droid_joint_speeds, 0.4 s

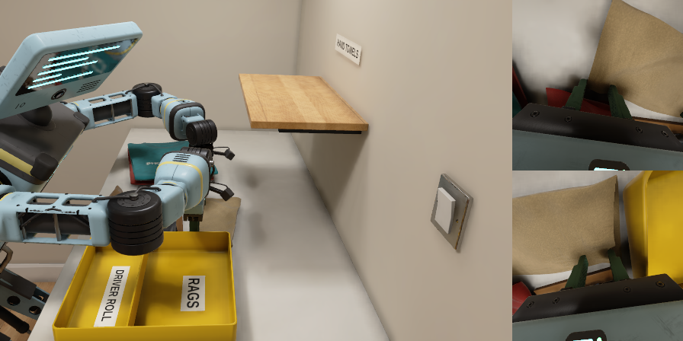R joints 127 16 -91 92 92 -89 -100, 514 -23 15, -1 1 -100, -7 -100 -1, 38. L joints 133 40 -99 102 94 -85 61, 534 193 15, 2 0 -100, 0 -100 0, 40. Torso joints 278. Base. Camera 529 -1074 661, 12 91 -40, 99 -11 5

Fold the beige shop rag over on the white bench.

[0.09, -0.04, 0.08, -0.08, 0.09, -0.12, -0.03, 0.59, 0.10, 0.00, 0.08, -0.04, 0.11, -0.14, -0.05, 0.63, 0.000, 0.000, 0.000, 0.000]
